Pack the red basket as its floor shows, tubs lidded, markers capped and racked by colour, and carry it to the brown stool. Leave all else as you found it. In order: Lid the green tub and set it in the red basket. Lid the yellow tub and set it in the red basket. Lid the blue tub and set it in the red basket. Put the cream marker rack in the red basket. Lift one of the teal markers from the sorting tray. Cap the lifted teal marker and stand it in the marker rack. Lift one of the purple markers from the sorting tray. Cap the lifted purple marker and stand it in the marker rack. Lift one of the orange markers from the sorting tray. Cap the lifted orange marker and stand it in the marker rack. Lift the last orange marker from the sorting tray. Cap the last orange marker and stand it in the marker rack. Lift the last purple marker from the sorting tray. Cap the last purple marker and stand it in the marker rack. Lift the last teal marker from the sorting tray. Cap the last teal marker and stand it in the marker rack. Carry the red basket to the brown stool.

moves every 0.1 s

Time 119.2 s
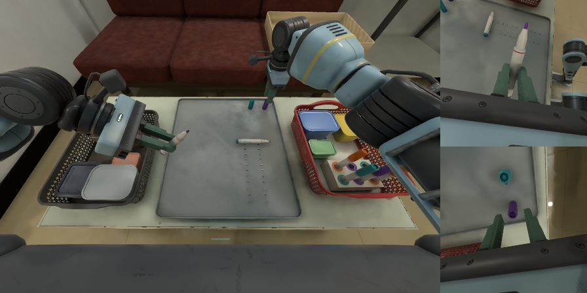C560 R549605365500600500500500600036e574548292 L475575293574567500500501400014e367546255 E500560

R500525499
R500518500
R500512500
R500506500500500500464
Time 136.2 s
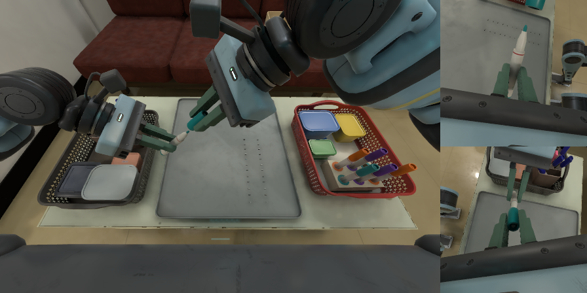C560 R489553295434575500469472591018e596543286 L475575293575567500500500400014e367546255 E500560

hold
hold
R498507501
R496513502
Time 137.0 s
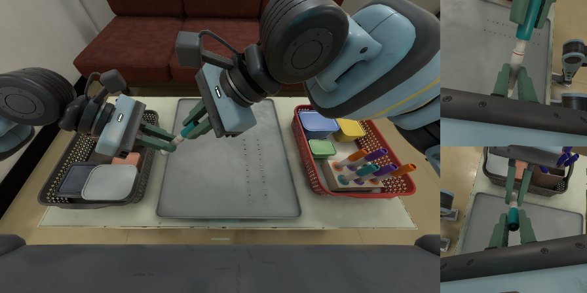C560 R484561295434575500469472591018e593547287 L475575293575567500500500400014e367546255 E500560

R490511500 L501498500
R491509500 L503496500
R493507500 L505495500
R494508499 L508493499
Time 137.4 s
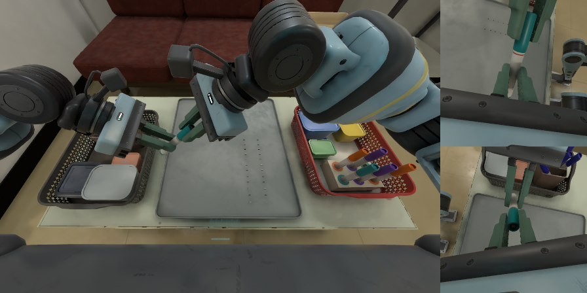C560 R482563295434575500469472591018e590548288 L475574293573568500500499400015e367546255 E500560

R494508499
R494507499 L507493499
R496504499 L504497499
R499501499 L501500499
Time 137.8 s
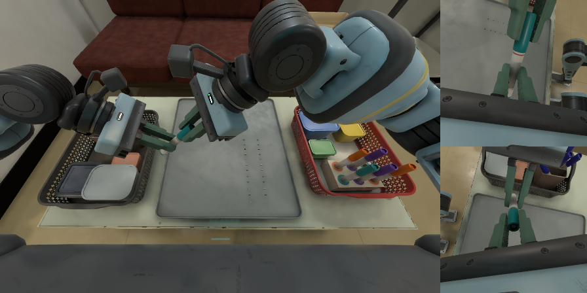C560 R482564295434575500469472591017e591548288 L475575293574568500500500400014e367546255 E500560

R500501499 L500501499
R500500500
hold
L500500500
L500500500500500500515
hold
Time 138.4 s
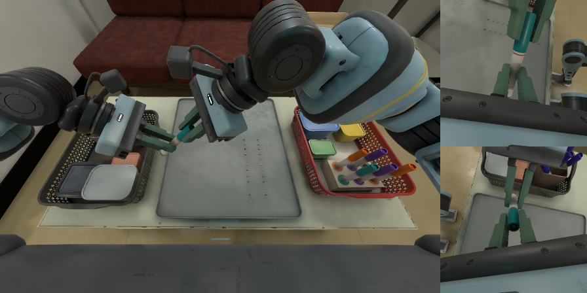C560 R482564295434575500469472591017e590548288 L475575293574567500500500400015e367546255 E500560

R500499500500500501500
hold
R503500500
R517498500500500499500
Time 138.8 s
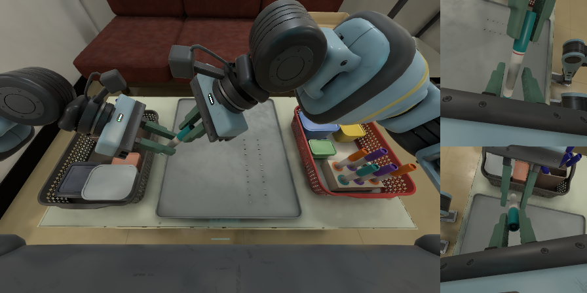C560 R482563295433574500469472591017e591549287 L475575293574567500500500400029e367546255 E500560

R533496501499501498500 L499500502500500501500
R549497503499503495500e538490484 L495499510500500511500
R560501504498505491500 L490498520500500521500
R565502505497506489500 L486496527500500526500e524478535
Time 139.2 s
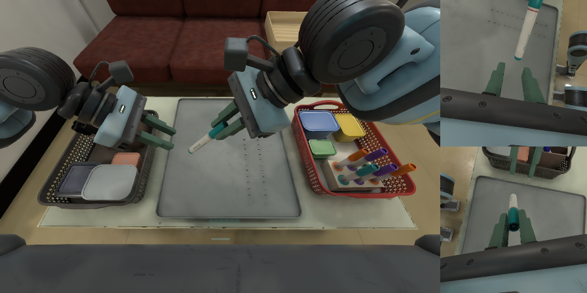C560 R499562296438578502470474592017e607546281 L473574296566575500500500400029e371543261 E500560

R566502505497506488500 L483496532499500528494e528475536
R566502505498506488500 L483496529499500529500e532476535
R566502505498506489500 L485499523500500529500e533478531
R566502505497506489500 L488503516500500528500e531481526
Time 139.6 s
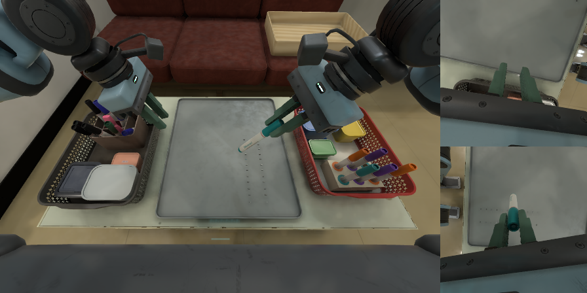C560 R531564298453588504477483596017e624541267 L465573310525597500500500400023e384533275 E500560

R566502505497506488500 L490504509500500526500e530483522
R566502505497507488500 L494503504500500516500e520488513
R566501505498507488500 Le507495504
R565502505498506488500 L500500500500500501500
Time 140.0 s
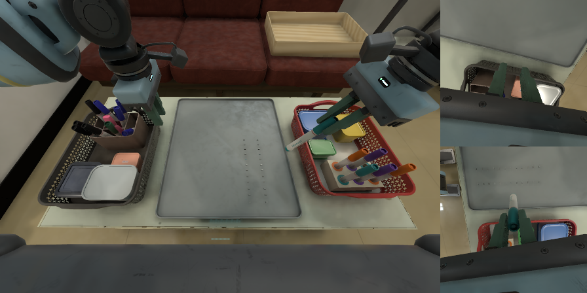C560 R561564300469595504484491598017e635537253 L463574312500600500500500400023e392528281 E500560

R565502505497506489500
R566502505497506489500
R566501504498506488500
R565501504498507488500
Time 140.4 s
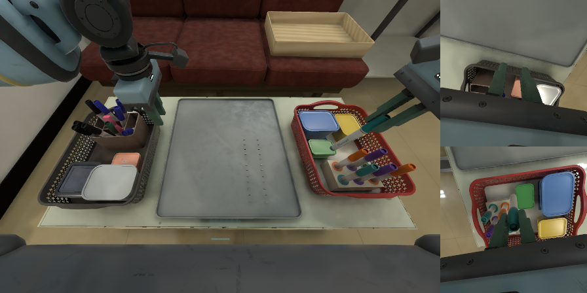C560 R590565301486599502492497600017e641536241 L463574312500600500500500400023e392528281 E500560

R562503502498506489500
R549511494498505491500
R534518485499503494500
R518519482500501497500
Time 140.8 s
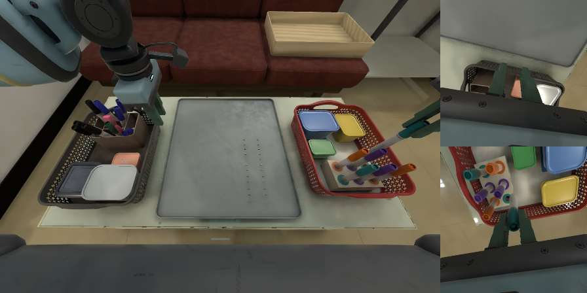C560 R611570298499600500500500600017e644535231 L463574312500600500500500400023e392528281 E500560

R506516483
R500509490
R500503497
hold
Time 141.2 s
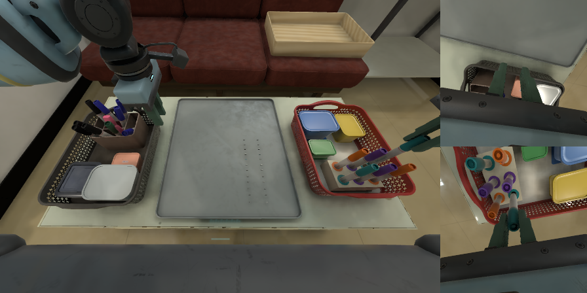C560 R613574294500600500500500600017e645534225 L463574312500600500500500400023e392528281 E500560

hold
R500505500500500499500
R502510500
R502512500500500499500
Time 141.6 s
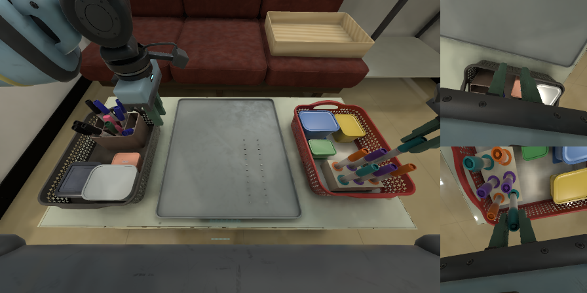C560 R613576294501600500500500600017e645535225 L463574312500600500500500400023e392528281 E500560

R501512500
R499515500
R500520500
R500520500
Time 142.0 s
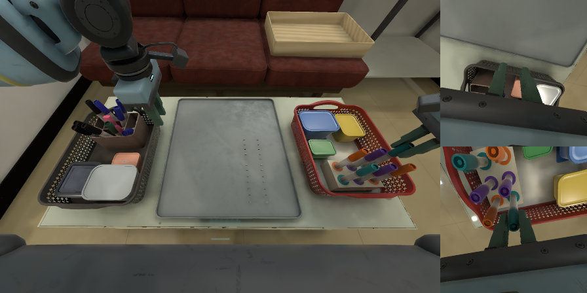C560 R614582294501600500500500600017e646535224 L463574312500600500500500400023e392528281 E500560

R500515500
R500508500
hold
hold
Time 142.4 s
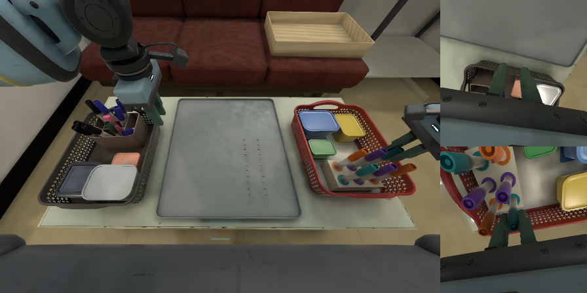C560 R614588294501600500500500600017e646536224 L463574312500600500500500400023e392528281 E500560

hold
R500499500500500500510
R500500500500500500508
R500500500
hold
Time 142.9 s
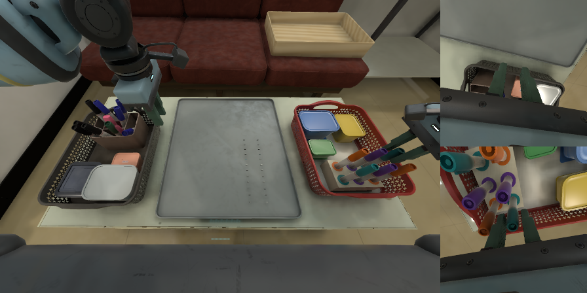C560 R614587294501600500500500600025e646536224 L463574312500600500500500400023e392528281 E500560

R500492500 L500500500500493500500
R500478500 L500500500500481500500
R494466502500502500500 L500500499500474500500
R485460504500505500500e497496517 L500500499500471500500
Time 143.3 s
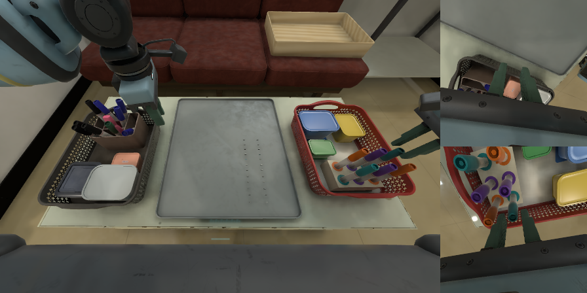C560 R613579294501600500501500600025e645535225 L463574312500600500524500403023e392528281 E500560

R477466506500511500500e495496523 L500501500500471500500
R470480508500520499500e494499526 L500500500500471500500
R464493509500526499500 L500500500500471499500
R459500510500527500500 L500500500500471499500
